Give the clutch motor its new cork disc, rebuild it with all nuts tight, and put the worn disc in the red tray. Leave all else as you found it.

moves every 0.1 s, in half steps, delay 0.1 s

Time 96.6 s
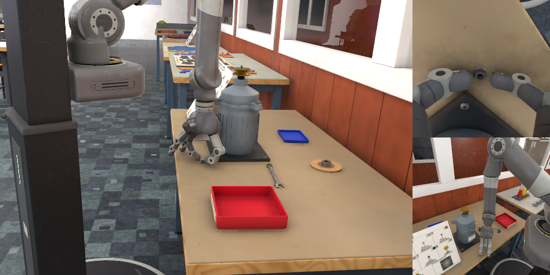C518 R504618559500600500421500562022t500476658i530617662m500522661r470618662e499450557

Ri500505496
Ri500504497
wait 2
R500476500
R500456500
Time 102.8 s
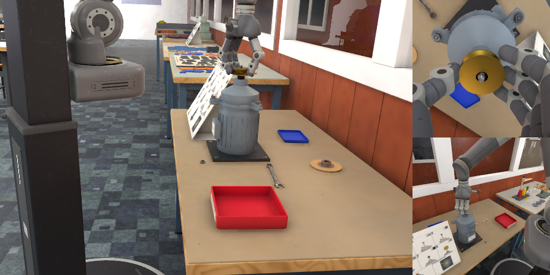C518 R535544589500600500422500562050t500463677i530530678m500536679r470529678e471421535

Rt500513496i500496499m500492498r500496499
Rt500515496i500494499m500489498r500494499
hold
Ri500497500m500488498
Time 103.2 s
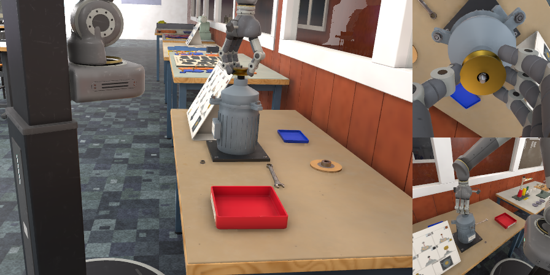C518 R535545588500600500422500562048t500465675i530530677m500536678r470529677e472422535

Rt500513497i500498500m500487498r500498500
hold
R496498502
R496494502m500487497
R496488504
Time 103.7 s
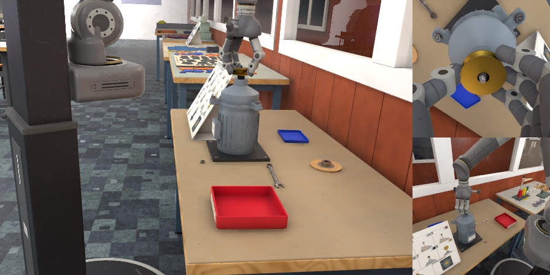C518 R535545588500600500422500562048t500465675i530526677m500536679r470525677e472421535

R496476504
R496466502
R498456502
R498454502
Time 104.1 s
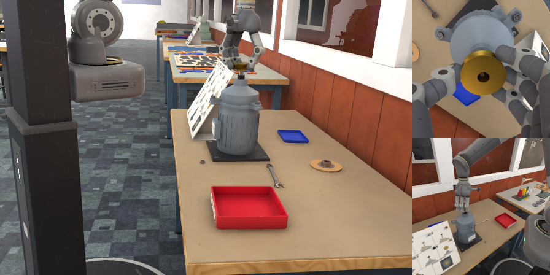C518 R535540588500600500422500562048t500465675i530526677m500536679r470525677e470420534

R500470500t500513497i500498500m500483497r500498500
R502490498
hold
hold
